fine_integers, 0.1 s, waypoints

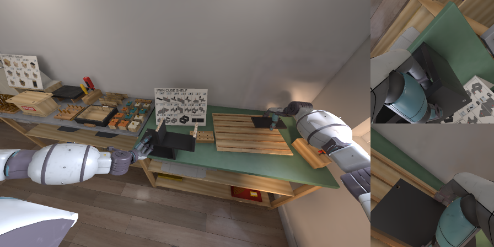R 886 -490 109, 1 -1 -100, 99 10 1, 104, tips 22 -4 154, 30 122 156, 6 121 154. L 559 311 134, 97 -24 0, 0 0 100, 10, tips 22 -35 155, 29 -65 154, 6 -66 153. Base. Camera 126 14 757, 70 12 -71, 17 -99 0
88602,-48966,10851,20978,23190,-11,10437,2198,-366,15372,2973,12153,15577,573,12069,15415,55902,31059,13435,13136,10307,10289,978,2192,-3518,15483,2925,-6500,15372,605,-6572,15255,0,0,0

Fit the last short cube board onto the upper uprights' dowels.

88575,-48902,11137,20873,23296,82,9011,2304,3987,15287,2941,9588,15862,593,10089,15312,55960,31069,13305,13128,10286,10327,0,2318,-5507,14985,2902,-5497,14967,627,-6180,15071,-13,15,0
